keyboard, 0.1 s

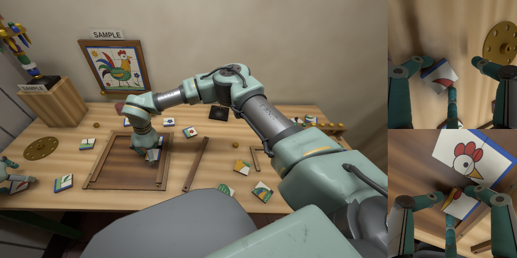R -182 541 363, -7 100 0, 100 7 -3, 48, tips 0 -26 143, 33 13 146, -33 13 146. L -644 541 256, -19 91 36, -43 -41 81, 77, tips 0 46 146, 40 -24 147, -40 -23 147. Base. Head -21 47. Camera 570, 0 73 68, 100 0 0

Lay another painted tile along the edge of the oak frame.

R> f1 x15
